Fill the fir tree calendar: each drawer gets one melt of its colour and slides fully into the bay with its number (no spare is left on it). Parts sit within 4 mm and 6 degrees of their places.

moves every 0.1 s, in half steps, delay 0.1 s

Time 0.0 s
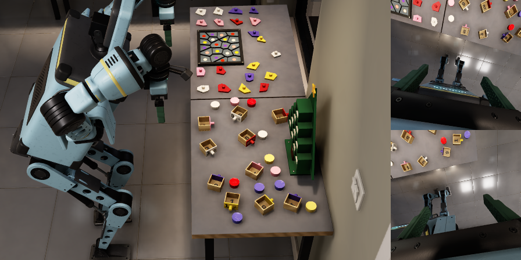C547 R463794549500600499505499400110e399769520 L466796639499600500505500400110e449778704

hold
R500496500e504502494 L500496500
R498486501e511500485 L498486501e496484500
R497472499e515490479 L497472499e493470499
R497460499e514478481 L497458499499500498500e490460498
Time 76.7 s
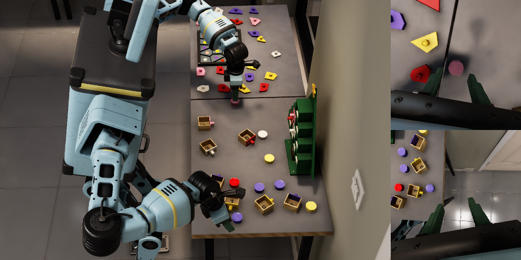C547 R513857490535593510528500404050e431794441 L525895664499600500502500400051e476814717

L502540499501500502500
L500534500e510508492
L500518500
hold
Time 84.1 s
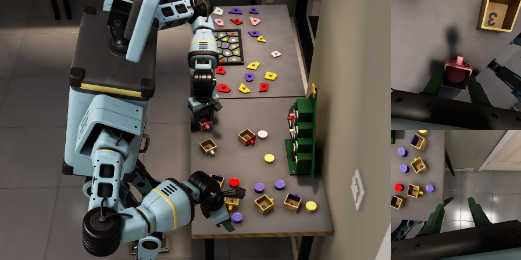C547 R513857490534593510528500404050e431794441 L494898632500600500404500473049e491815704

L500498500500594500500
L500500500501590502500
L500500500500574500500e515478489
L500502500500552500500
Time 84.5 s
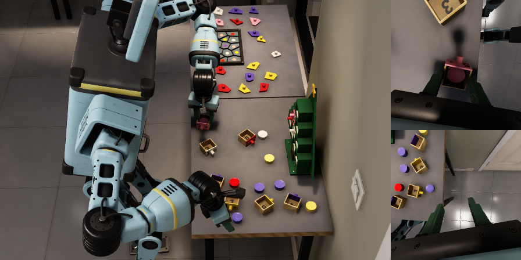C547 R513857490534593510528500404050e431794441 L494898632499600500407499537049e494810702

L500506500500528500500
L500510500500510500500
L500514500
L500512500
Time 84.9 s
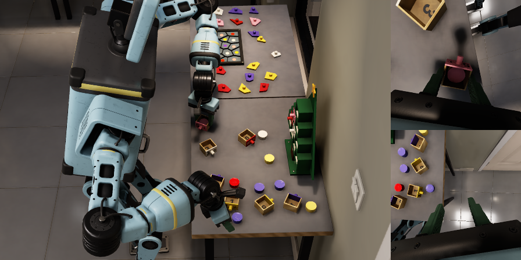C547 R513857490535593510528500404050e431794441 L494900632499600500413499549049e495810701

L500506500
L500502500500500500514
hold
hold
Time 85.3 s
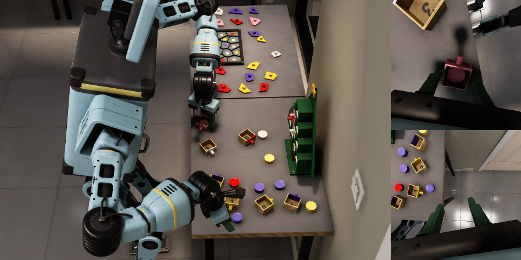C547 R513857490535593510528500404050e431794441 L494901632499600500413499549063e495811700

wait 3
L500496500
L500494500
hold
hold
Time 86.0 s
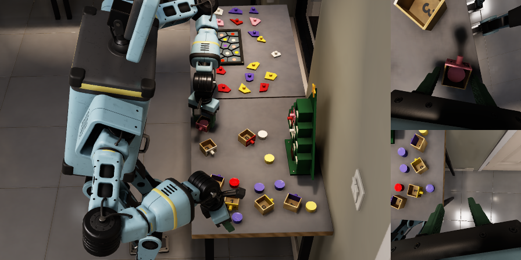C547 R513857490535593510528500404050e431794441 L494900632499600500413499549063e495810701

L500500500
hold
hold
L500504500
L500506500
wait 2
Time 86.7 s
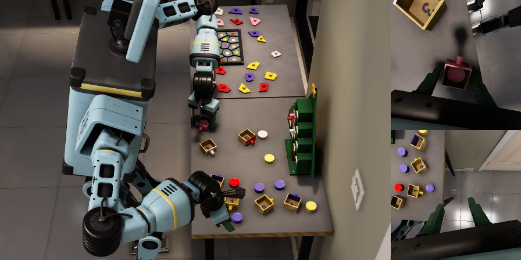C547 R513857490535593510528500404050e431794441 L494901632499600500413499549063e495811701

L500500500500500500483
hold
hold
hold
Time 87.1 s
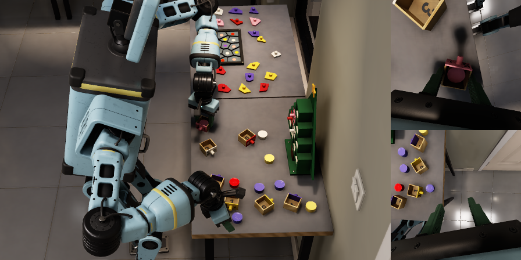C547 R513857490535593510528500404050e431794441 L494901632499600500413499549049e495811701

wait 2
L500490500
L500480500
L500484500
L500494500
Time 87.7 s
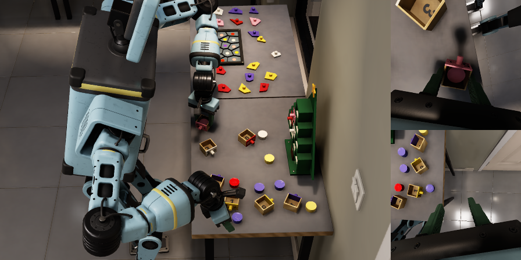C547 R513857490535593510528500404050e431794441 L494898632499600500413499549049e495809701

hold
hold
L502506499
L500512500
L500514500
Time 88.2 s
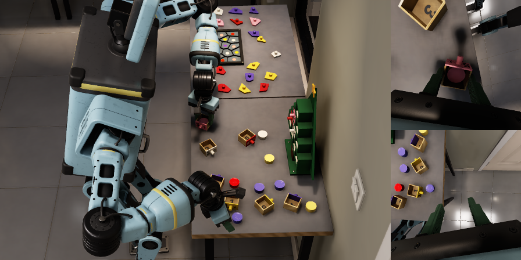C547 R513857490535593510528500404050e431794441 L494899632499600500413499549049e495810701

L500512500
hold
L500502500500500500514
hold
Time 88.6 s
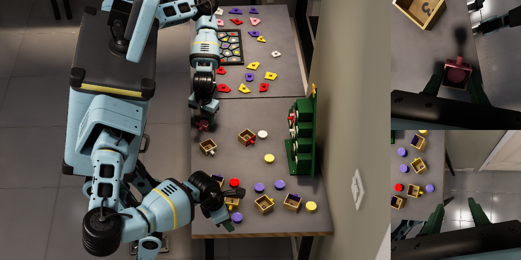C547 R513857490535593510528500404050e431794441 L494901632499600500413499549049e495811701

hold
hold
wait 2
L500498500
L500496500
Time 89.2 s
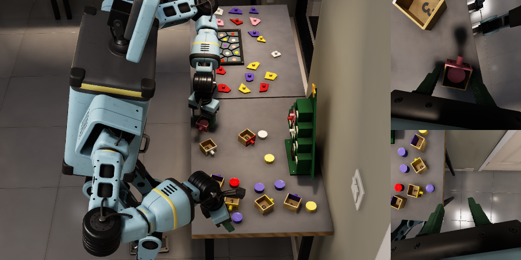C547 R513857490535593510528500404050e431794441 L494901632499600500413499549063e495811701

L500496500
hold
hold
L500502500
L499504498
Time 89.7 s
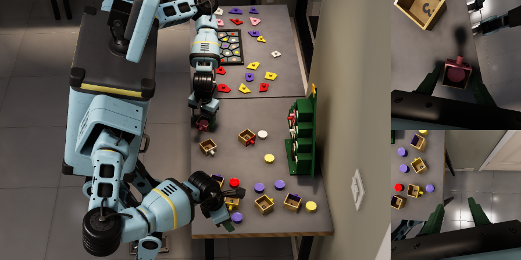C547 R513857490535593510528500404050e431794441 L494901632499600500413499549063e495811701

hold
hold
L500500500500500500483
hold
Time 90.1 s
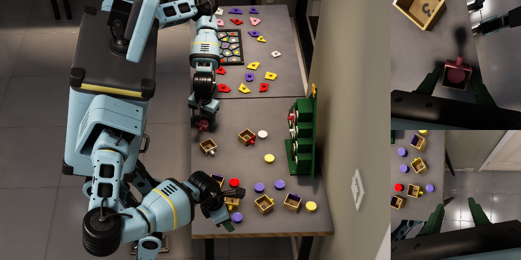C547 R513857490535593510528500404050e431794441 L494901632499600500413499549060e495811700

hold
hold
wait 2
L500488500
L500480500
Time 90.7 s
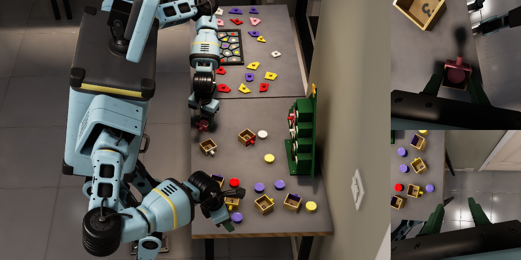C547 R513857490534593510528500404050e431794441 L494901632499600500413499549049e495810701

L500484500
hold
hold
hold
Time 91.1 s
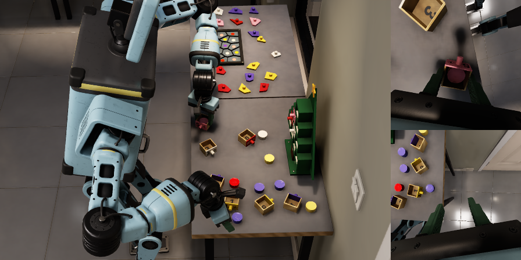C547 R513857490535593510528500404050e431794441 L494898632499600500413499549049e495809701

L500506500
L500512500
L500514500
L500512500
L500508500
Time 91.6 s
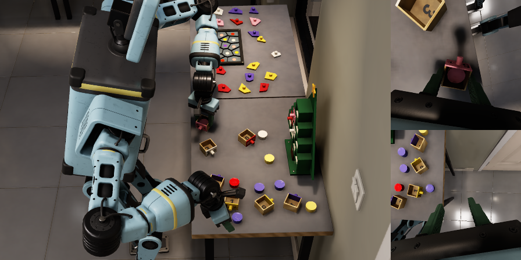C547 R513857490535593510528500404050e431794441 L494900632499600500413499549049e495811701

L500502500500500500514
hold
hold
hold
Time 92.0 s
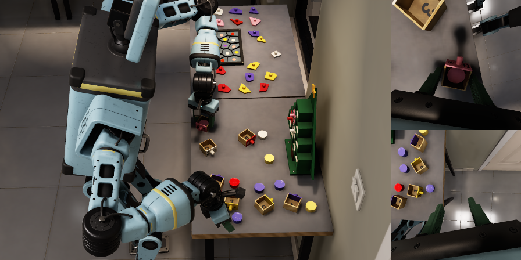C547 R513857490535593510528500404050e431794441 L494901632499600500413499549063e495811701

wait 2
L500498500
L500496500
L500496500
hold
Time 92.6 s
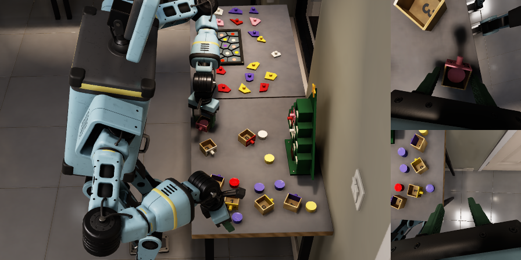C547 R513857490535593510528500404050e431794441 L494900632499600500413499549063e495811701

hold
L500502500
L501506502
hold
hold
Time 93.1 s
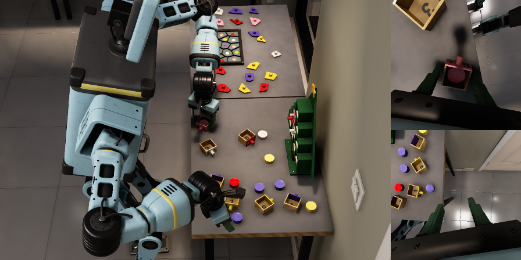C547 R513857490535593510528500404050e431794441 L494901632499600500413499549063e494811701

L500500500499498498483
hold
L500500500500500500500
hold
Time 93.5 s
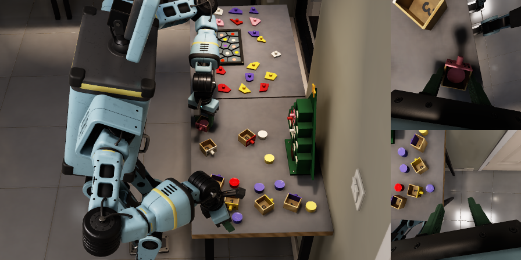C547 R513857490535593510528500404050e431794441 L494901632500600500412500548049e494811701

hold
hold
L500488500
L500478500
L500484500
